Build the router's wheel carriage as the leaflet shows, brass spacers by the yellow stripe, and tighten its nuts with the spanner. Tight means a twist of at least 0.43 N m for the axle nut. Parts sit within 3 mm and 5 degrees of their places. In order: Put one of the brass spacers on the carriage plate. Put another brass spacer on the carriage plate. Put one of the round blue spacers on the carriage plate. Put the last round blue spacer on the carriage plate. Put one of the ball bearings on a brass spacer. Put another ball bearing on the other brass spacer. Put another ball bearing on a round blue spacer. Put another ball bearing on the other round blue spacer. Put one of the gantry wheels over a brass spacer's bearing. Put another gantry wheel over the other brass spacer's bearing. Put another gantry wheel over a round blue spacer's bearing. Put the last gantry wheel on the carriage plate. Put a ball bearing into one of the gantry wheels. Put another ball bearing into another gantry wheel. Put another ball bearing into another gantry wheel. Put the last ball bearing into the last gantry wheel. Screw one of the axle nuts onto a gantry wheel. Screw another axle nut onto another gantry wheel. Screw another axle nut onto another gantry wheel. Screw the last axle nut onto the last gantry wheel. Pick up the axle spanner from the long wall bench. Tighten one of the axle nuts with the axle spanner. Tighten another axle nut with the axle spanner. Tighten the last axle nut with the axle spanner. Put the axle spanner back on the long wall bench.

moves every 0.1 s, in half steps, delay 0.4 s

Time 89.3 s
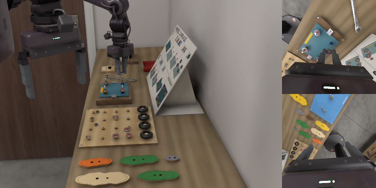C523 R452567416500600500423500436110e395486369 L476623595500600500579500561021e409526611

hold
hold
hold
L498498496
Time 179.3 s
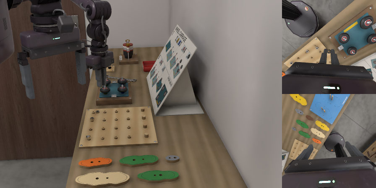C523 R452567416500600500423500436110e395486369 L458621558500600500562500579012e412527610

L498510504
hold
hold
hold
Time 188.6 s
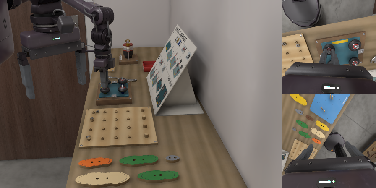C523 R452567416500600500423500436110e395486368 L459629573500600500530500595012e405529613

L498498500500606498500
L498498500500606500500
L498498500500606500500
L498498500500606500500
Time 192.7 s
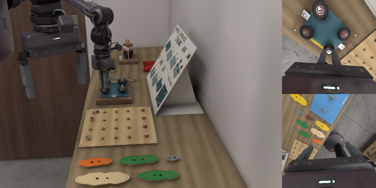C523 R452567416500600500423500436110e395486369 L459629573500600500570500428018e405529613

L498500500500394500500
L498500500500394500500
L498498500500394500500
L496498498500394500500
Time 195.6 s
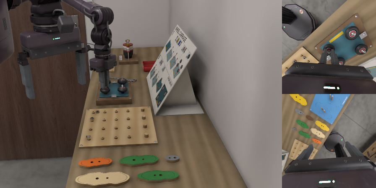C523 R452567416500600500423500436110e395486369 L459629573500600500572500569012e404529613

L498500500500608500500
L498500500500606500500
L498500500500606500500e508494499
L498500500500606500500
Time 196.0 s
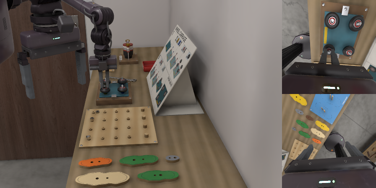C523 R452567416500600500423500436110e395486369 L459629573500600500600500496012e405529613

L498500498500606500500
L498500498500606500500
L498500498500606500500
L498500500500606500500
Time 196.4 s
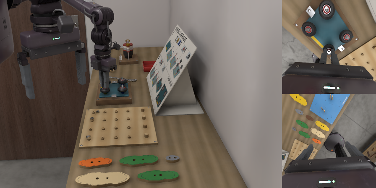C523 R452567416500600500423500436110e395486369 L459629573500600500566500424012e405529613

Re502498502 L498500500500606500500e504492498
L498500500500606500500
L498500500500606500500
L498500500500606500500
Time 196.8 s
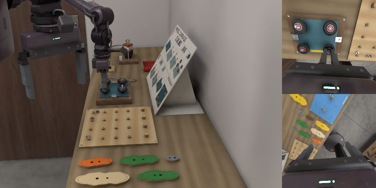C523 R452567416500600500423500436110e395486369 L459629573500600500491500400012e406528612

L498500500500606500500
L498500500500606500500
Re502498502 L498498500500598500507e506492498
L498498500500562500500
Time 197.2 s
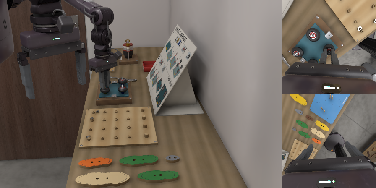C523 R452567416500600500423500436110e395486369 L459629573500600500422500437012e406528612

L498498500500522500500
hold
hold
hold
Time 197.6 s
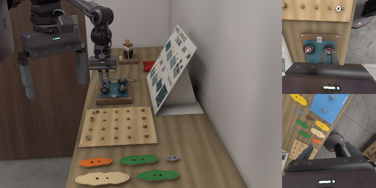C523 R452567416500600500423500436110e395486369 L459629573500600500400500506012e406527612

L498500498500454500500
L498500498500410500500
L498498498500396500500
L498498500500394500500
L498498500500392500500
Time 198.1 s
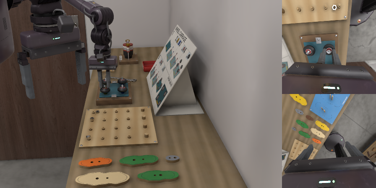C523 R452567416500600500423500436110e395486369 L459629573500600500400500510019e406527612

L498498500500394500500
L498498498500394500500e506498500
L498500498500392500500
L500498498502392498500
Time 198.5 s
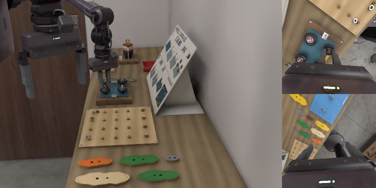C523 R452567416500600500423500436110e395486369 L459629573500600500419500441019e406528612

L496498500502394500500
L498498500500394500500
L498500498500394500500
Re502498502 L498498498500394500500e506496498
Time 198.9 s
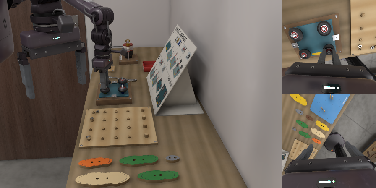C523 R452567416500600500423500436110e395485369 L459629573500600499488499401019e405528612

L498498498500394500500
L498498498500392500500
L496500500500394500500
L498498500500394500500
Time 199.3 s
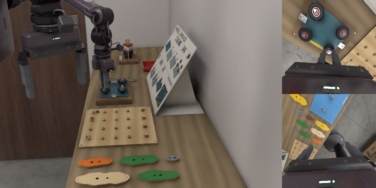C523 R452567416500600500423500436110e395485369 L459629573500600500563500422019e405529613

L498498500500394500500
L498498498500392500500
L500498498500392500500e508498499
L498500498500394500500
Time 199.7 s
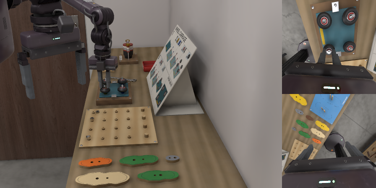C523 R452567416500600500423500436110e395485369 L459629573500600500600500492019e405529613

L498498500500394500500
L496498500500394500500
L498498500500394500500
L498498498500394500500
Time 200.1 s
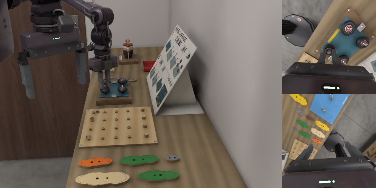C523 R452567416500600500423500436110e395485369 L459629573500600500574500567019e405529613

L498498498500400500500e508498499
L498500498500438500500
L500498500500480500500
hold
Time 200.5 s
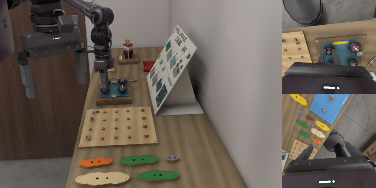C523 R452567416500600500423500436110e395485369 L459629573500600500503500600019e404530613

L498498498500500500490
hold
hold
hold
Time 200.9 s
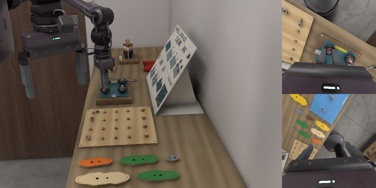C523 R452567416500600500423500436110e395486369 L459629573500600500457500590019e405530613

hold
hold
hold
hold
L498500498500544500500
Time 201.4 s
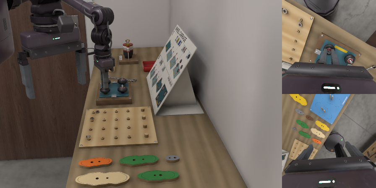C523 R452567416500600500423500436110e395486369 L459629573500600500457500590012e405530613

L498500498500590500500
L498500500500604500500
L498500500500606500500
L498500500500606500500
L498500500500606500500e506496500
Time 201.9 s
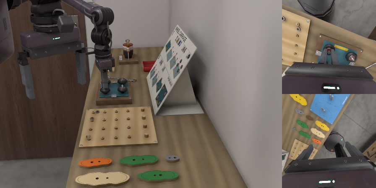C523 R452567416500600500423500436110e395486369 L459629573500600500479500598012e405530613

L498500500500606500500
L498500500500606500500
L498500500500606500500
L498500500500606500500e506496500
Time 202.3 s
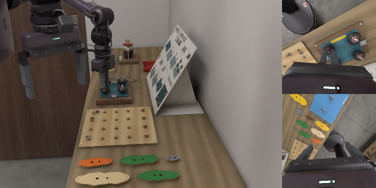C523 R452567416500600500423500436110e395486369 L459629573500600500555500583012e405530613

L498500500500606500500
L498500500500606500500
L498500500500606498500
L498500500500606498500e504496500
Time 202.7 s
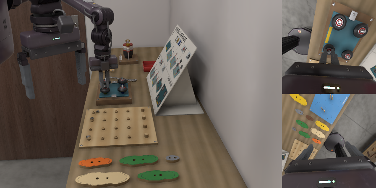C523 R452567416500600500423500436110e395486369 L459629573500600500598500518012e405529613

L498500500500606500500
L498500500500606500500
L498498500500606500500
L498498500500608500500
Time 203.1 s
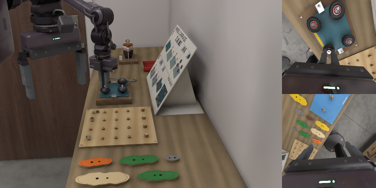C523 R452567416500600500423500436110e395486369 L459629573500600500581500442012e405529613

L498500500500606500500e508494499
L498500500500606500500
L498500500500606500500
L498500500500606500500
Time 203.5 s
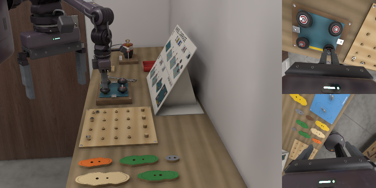C523 R452567416500600500423500436110e395486369 L459629573500600500514500401012e405529613

L498500500500606500500
Re504500502 L498500498500606500500e506492498
L498500498500606500500
L498498498500600500507
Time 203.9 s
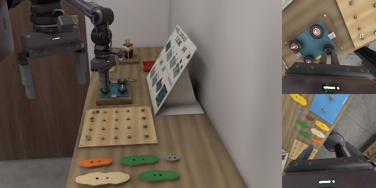C523 R452567416500600500423500436110e395485369 L459629573500600500438500421012e406528612

L498498498500562500500
L498498498500522500500
hold
hold
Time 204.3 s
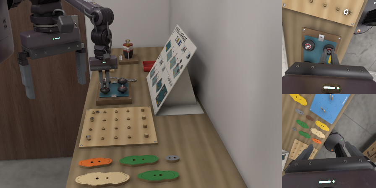C523 R452567416500600500423500436110e395485369 L459629573500600500401500489012e406527612

hold
L498500500
hold
hold
hold
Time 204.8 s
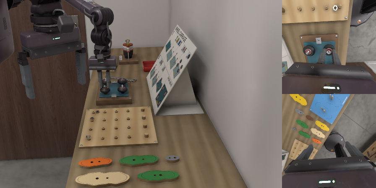C523 R452567416500600500423500436110e395485369 L459629573500600500400500508019e406527612

L498498500500456500500
L498498500500410500500
L498498498500394500500
Re504500502 L498498498500394500500e504498500
L498498500500394498500
